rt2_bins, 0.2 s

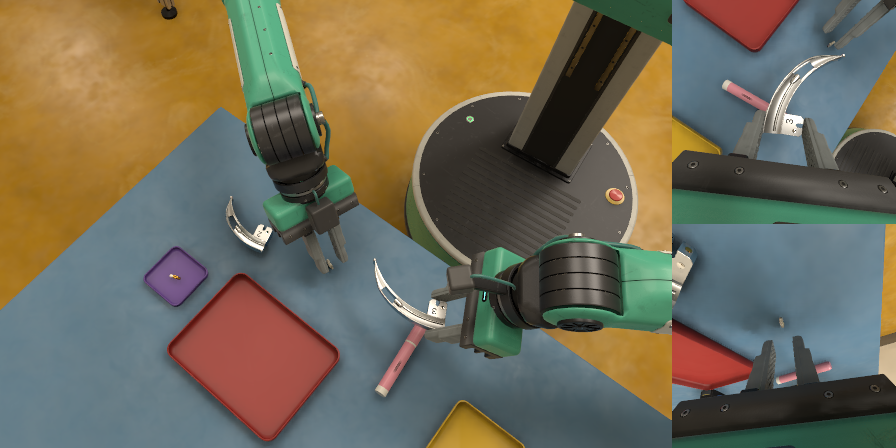R 653 -151 838, 20 46 -86, -92 40 0, 21. L 657 17 889, 18 -47 -86, -93 -37 1, 42. Camera 915 35 1610, -36 -24 -90, -57 82 0

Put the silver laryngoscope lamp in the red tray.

0 127 128 121 128 128 126 207 128 128 128 128 128 128 180
